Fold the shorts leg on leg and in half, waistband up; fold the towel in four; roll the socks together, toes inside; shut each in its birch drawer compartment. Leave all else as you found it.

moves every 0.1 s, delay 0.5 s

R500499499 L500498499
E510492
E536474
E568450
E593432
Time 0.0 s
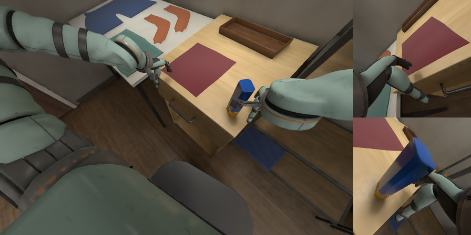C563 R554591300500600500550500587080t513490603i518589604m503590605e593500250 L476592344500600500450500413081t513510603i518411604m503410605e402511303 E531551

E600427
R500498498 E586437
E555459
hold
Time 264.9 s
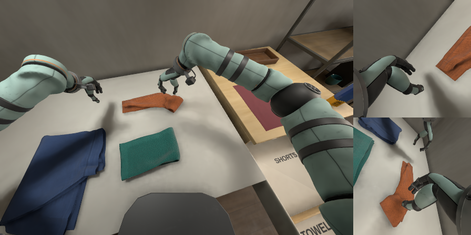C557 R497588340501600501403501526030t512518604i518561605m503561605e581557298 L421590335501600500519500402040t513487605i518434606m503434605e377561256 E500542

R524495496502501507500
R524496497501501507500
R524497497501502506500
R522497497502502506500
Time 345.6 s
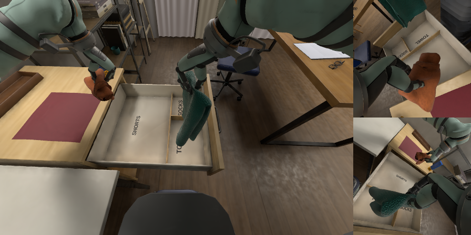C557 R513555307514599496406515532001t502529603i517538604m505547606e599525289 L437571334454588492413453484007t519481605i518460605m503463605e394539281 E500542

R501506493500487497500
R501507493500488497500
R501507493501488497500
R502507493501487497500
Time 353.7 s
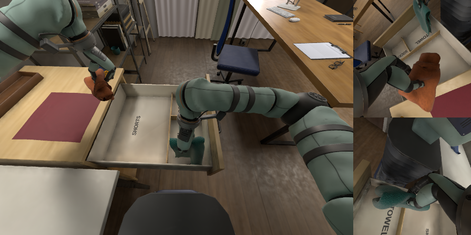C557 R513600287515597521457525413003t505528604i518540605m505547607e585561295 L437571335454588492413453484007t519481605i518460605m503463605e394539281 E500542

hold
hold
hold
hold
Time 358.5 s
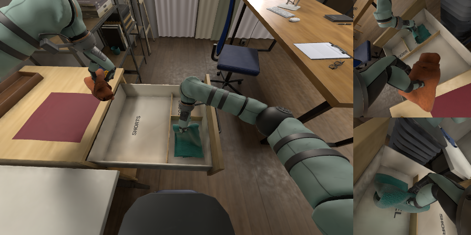C557 R515626316515599507455513411002t505529604i518540605m505547607e574574293 L437571334454588492413453484007t519481605i518460605m503463605e394539281 E500542

R502508506
R501508506500499500500
R501508505
R501508505500500500500
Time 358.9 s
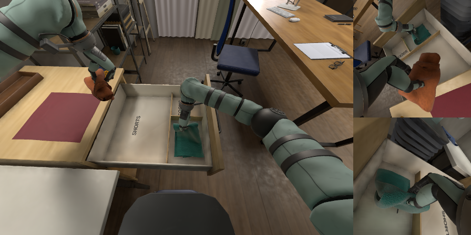C557 R515631320515599506455513411002t505529604i518540605m505547607e571576293 L437571334454588492413453484007t519481605i518460605m503463605e394539281 E500542

R501508504
R501508504500500500500
R501508504
R502507504500500500500
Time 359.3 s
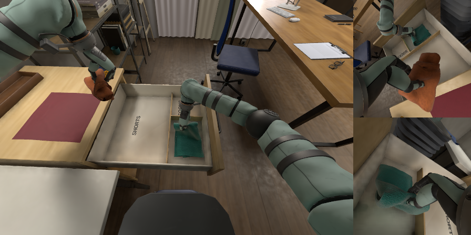C557 R515635323515599506456512411002t505529604i518540605m505547607e568577293 L437571334454588492413453484007t519481605i518460605m503463605e394539281 E500542

R501507504
R501504502
hold
hold
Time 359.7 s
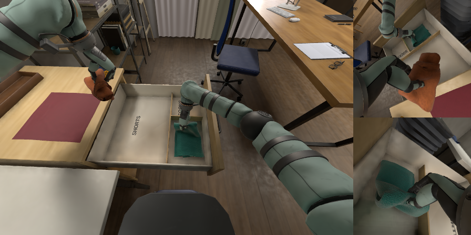C557 R515640325515599505456512411002t505529604i518540605m505547607e564578293 L437571334454588492413453484007t519481605i518460605m503463605e394539281 E500542

hold
hold
R501498498
R501497498
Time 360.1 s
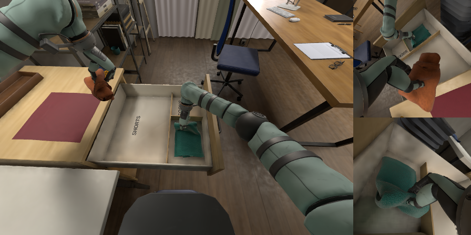C557 R516642327515599505456511411002t505529604i518540605m505547607e561579292 L437571334454588492413453484007t519481605i518460605m503463605e394539281 E500542

hold
R501498498
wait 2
R501500500499500500500
R501502501498500500500
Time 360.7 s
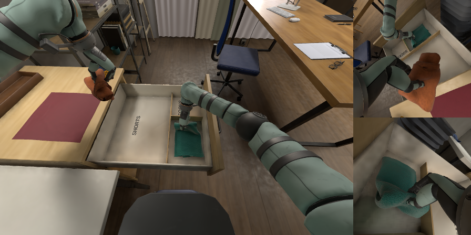C557 R516642327515599505456512411002t505529604i518540605m505547607e561579292 L437571334454588491413453484007t519481605i518460605m503463605e394539281 E500542

R501503501497500500500
R501503501497499500500
R501504501497499500500
R501504501497500500500
R500504501498500501500
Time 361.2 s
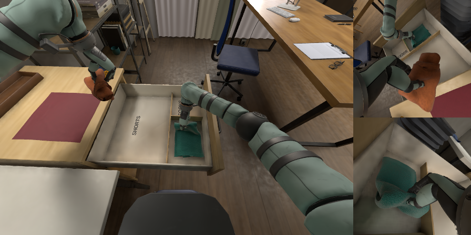C557 R516643327515599504456511411002t505529604i518540605m505547607e559579292 L437571334454588492413453484007t519481605i518460605m503463605e394539281 E500542

R501504499498500501500
R502502496498500500500
hold
Re492498499
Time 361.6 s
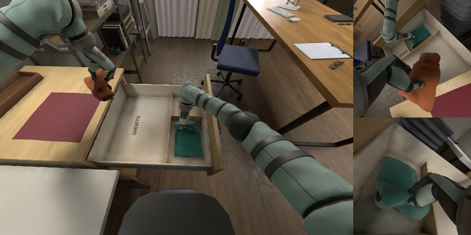C557 R516645328515599499456506410002t505529604i518541605m505547607e551578292 L437571334454588492413453484007t519481605i518460605m503463605e394539281 E500542

hold
hold
hold
hold
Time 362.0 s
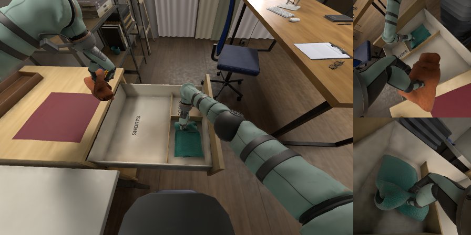C557 R516648329514599496456503410002t505529604i518541605m505547607e541575291 L437571334454588492413453484007t519481605i518460605m503463605e394539281 E500542

hold
hold
Rt510528488i498484491m499488493
Rt509512497i500500499m499499497e505503500
Rt508492501i500517501m499513499
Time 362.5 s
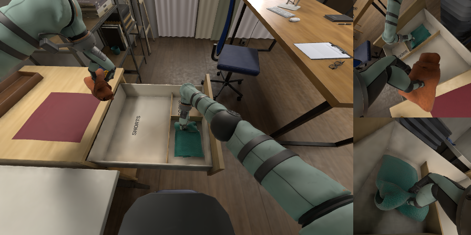C557 R516648329515599496456503410002t505529604i518541605m505547607e540574291 L437571334454588492413453484007t519481605i518460605m503463605e394539281 E500542

Rt508485501i500522501
Rt509483500i499519499m500514498
Rt505486500i499514499m500509499
Rt501495500i500505499m500505499
R502497496t499500500i500501500m500501500
hold
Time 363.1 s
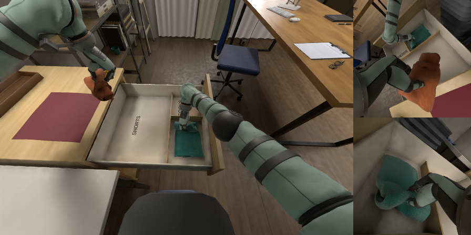C557 R516648329515599496456503410018t510524604i518554606m503556606e541575291 L437571334454588491413453484007t519481605i518460605m503463605e394539281 E500542

hold
R502496496i500499500
hold
hold
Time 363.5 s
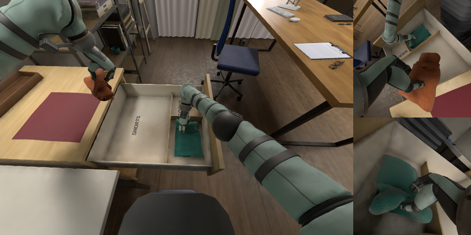C557 R516648329515599496456503410040t513512604i518566605m503565605e541575291 L437571334454588492413453484007t519481605i518460605m503463605e394539281 E500542

hold
R502496496
hold
R501494497501500500500
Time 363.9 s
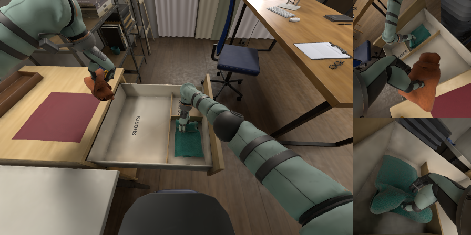C557 R516647329515599496456503410038t513514604i518564605m503564605e542576291 L437571334454588492413453484007t519481605i518460605m503463605e394539281 E500542

R501490498502500500500
R502488498502500500500
R502487498503500500500e515498504
R501486499503500500500e515496504
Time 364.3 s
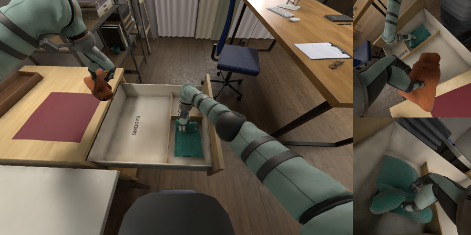C557 R516647328515599496456503410038t513514604i518564605m503564605e545577291 L437571334454588491413453484007t519481605i518460605m503463605e394539281 E500542

R501486498503500500500e512497503
R501486498503500500500
R501485498503500500500
R501486497503500500500
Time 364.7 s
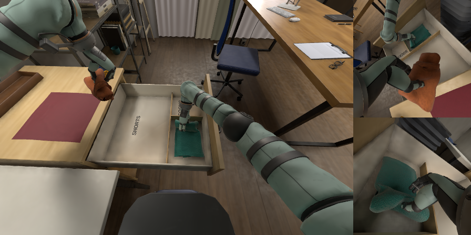C557 R516643329515599499456506410038t513514604i518564605m503564605e553578292 L437571334454588491413453484007t519481605i518460605m503463605e394539281 E500542

R501485497503500500500
R501485496503500500500
R501485494503500501500
R501485493504500501500
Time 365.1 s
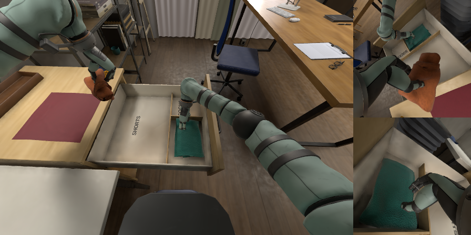C557 R516638329516599504456511411038t513514604i518564605m503564605e560577293 L437571334454588491413453484007t519481605i518460605m503463605e394539281 E500542

R500485493504500500500
R500486493503500500500
R500487493503500500500
R500487492503500500500
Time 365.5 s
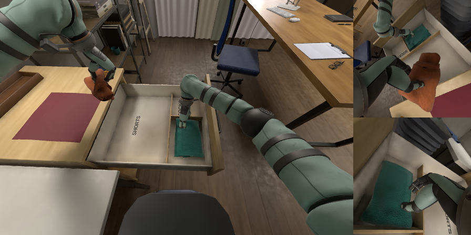C557 R516632328516598509456515411038t513514604i518564605m503564605e566576294 L437571334454588491413453484007t519481605i518460605m503463605e394539281 E500542

R501487491503500500500
R500488491503500500500
R500489491502500500500
R500489491502500500500
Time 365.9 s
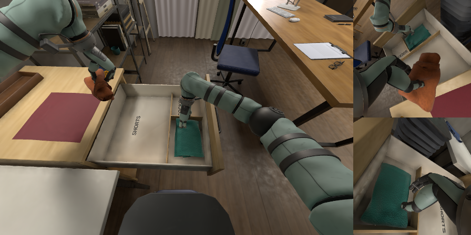C557 R515626325516598515456521412038t513514604i518564605m503564605e571574294 L437571334454588491413453484007t519481605i518460605m503463605e394539281 E500542

R500490491502500500500
R500492492502500500500
hold
hold
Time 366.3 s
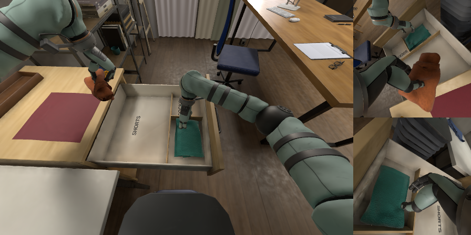C557 R515621322516597520456525413038t513514604i518564605m503564605e575572294 L437571334454588491413453484007t519481605i518460605m503463605e394539281 E500542

hold
hold
R501498499
hold
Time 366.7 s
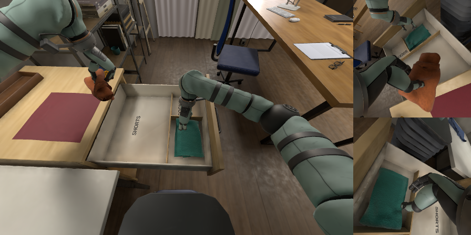C557 R515618319516596522456527414038t513514604i518564605m503564605e578571294 L437571335454588492413453484007t519481605i518460605m503463605e394539281 E500542

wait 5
R501487498499504501500
R502476497499508502500
R503472497499509503500
R503472497498510503500
R503473497498511503500
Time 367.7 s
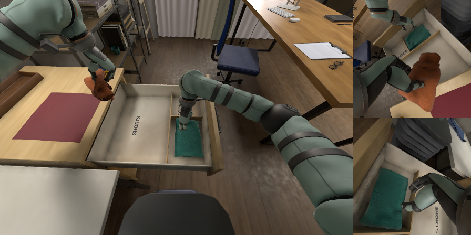C557 R515618319516596522456527414038t513514604i518564605m503564605e578571294 L437571335454588492413453484007t519481605i518460605m503463605e394539281 E500542

R504474498498511503500
R505476498498511503500
R505477499498511503500
R505479500498513503500
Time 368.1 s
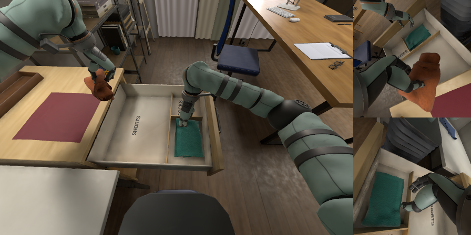C557 R516608318515597518444523420037t513514604i518564605m503564605e582565295 L437571335454588492413453484007t519481605i518460605m503463605e394539281 E500542

R506481499498515504500
R507483500499515504500
R508483501499515503500
R509483502499516503500
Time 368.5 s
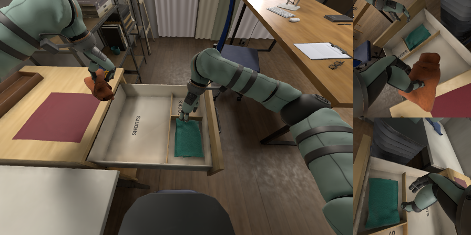C557 R517597318513598513430519431037t513514604i518564605m503564605e588560294 L437571335454588491413453484007t519481605i518460605m503463605e394539281 E500542

R509484502499516503500
R509485503499516503500
R510486504499516503500
R511488504499515503500
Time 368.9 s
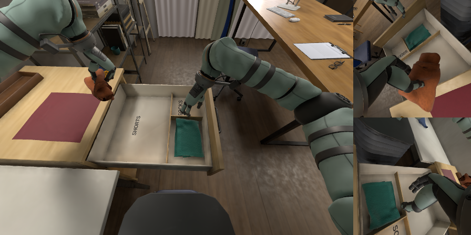C557 R520590318511599508415513448037t513514604i518564605m503564605e594557292 L437571335454588491413453484007t519481605i518460605m503463605e394539281 E500542

R511489504499514503500e511501493
R510491504499513503500
R510492504499513503500
R510493505499513502500
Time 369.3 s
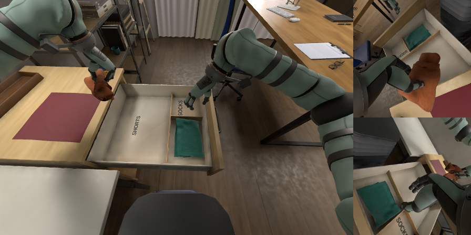C557 R524583320507600504405508471037t513514604i518564605m503564605e601554289 L437571335454588491413453484007t519481605i518460605m503463605e394539281 E500542

R510495505499512502500
R511496505500512503500
R510497504500511502500
R506498502500506501500
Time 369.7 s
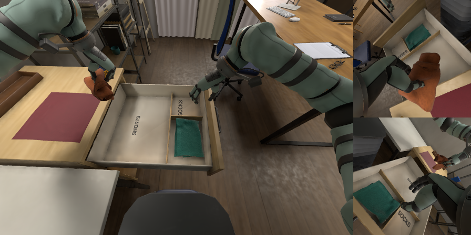C557 R528580322504600501400504492037t513514604i518564605m503564605e607554285 L437571334454588491413453484007t519481605i518460605m503463605e394539281 E500542

hold
R500499500500500500500
hold
B500500499
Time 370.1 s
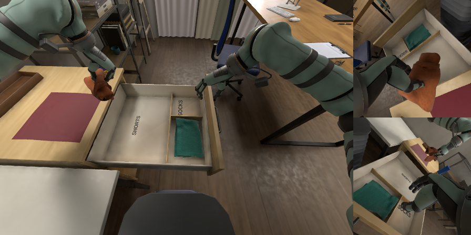C557 R532578325500600500400500510037t513514604i518564605m503564605e611553282 L437571334454588492413453484007t519481605i518460605m503463605e394539281 E500542

B500499493
B500498480
B501497466
B501496453
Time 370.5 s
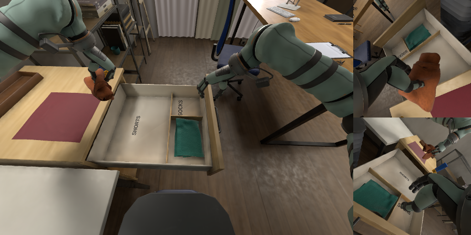C557 R533578325500600500401500511037t513514604i518564605m503564605e612553281 L437571334454588491413453484007t519481605i518460605m503463605e394539281 E500542

R502499499 B500494442
B500493435
B501493430
B501493428
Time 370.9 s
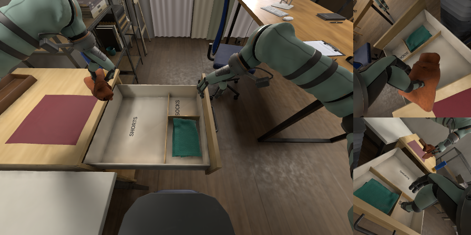C557 R533578325500600500401500511037t513514604i518564605m503564605e612553282 L437571335454589492413453484007t519481605i518460605m503463605e394539281 E500542

B500493429
B500494433
B501495440
B501495450
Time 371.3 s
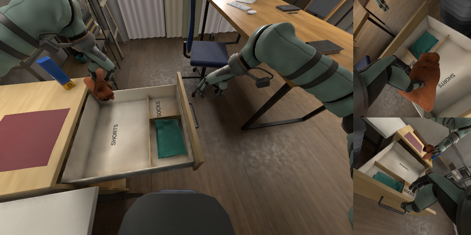C557 R533578325500600500401500511037t513514604i518564605m503564605e612553281 L437571334454588492413453484007t520481605i518460605m503463605e394539281 E500542

B500496462
B500498475
B500499489
hold
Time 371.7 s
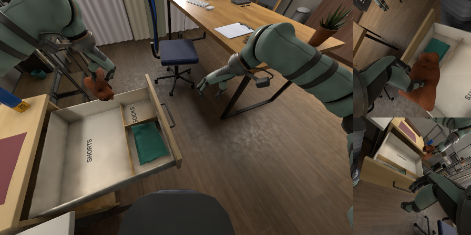C557 R533578325500600500401500511037t513514604i518564605m503564605e611553281 L437571334454588491413453484007t520481605i518460605m503463605e393539281 E500542

hold
hold
hold
hold
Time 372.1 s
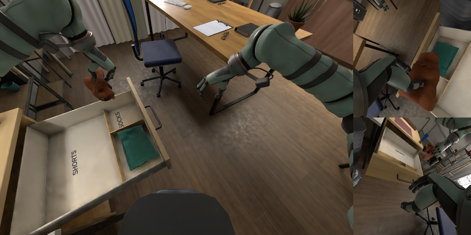C557 R533578325500600500401500511037t513514604i518564605m503564605e611553281 L437571334454588491413453484007t521481605i518460605m503463605e393539281 E500542

hold
hold
hold
hold
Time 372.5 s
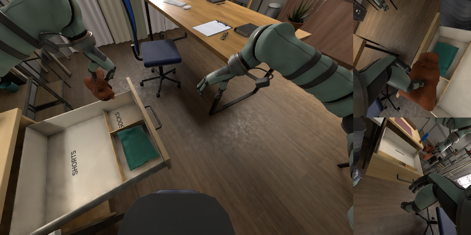C557 R533578325500600500401500511037t513514604i518564605m503564605e612553281 L437571334454588491413453484007t521481605i518460605m503463605e394539281 E500542

hold
hold
hold
hold
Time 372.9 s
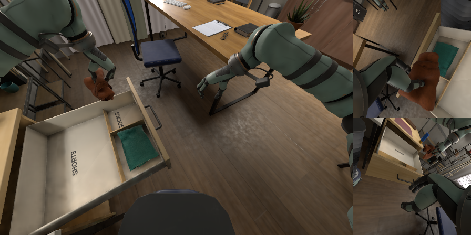C557 R533578325500600500401500511037t513514604i518564605m503564605e612553281 L437571334454588492413453484007t521481605i518460605m503463605e394539281 E500542

hold
hold
hold
L497501501500505500500
